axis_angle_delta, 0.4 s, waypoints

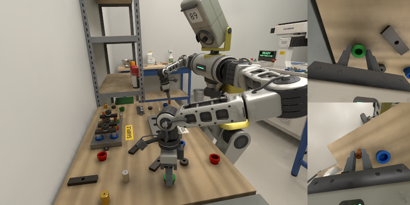R 192 -346 43, -23 6 -97, 26 96 0, 17. L 389 398 29, 0 0 -100, -27 -96 0, 41. Base. Camera 494 814 440, -14 -93 -33, -99 17 -4

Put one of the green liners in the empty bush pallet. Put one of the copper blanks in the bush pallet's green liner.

right position: 0.0 0.0 0.0; gripper: 0.0
left position: 0.0 0.0 0.5; gripper: 2.8
base: 0.0 0.0 0.0
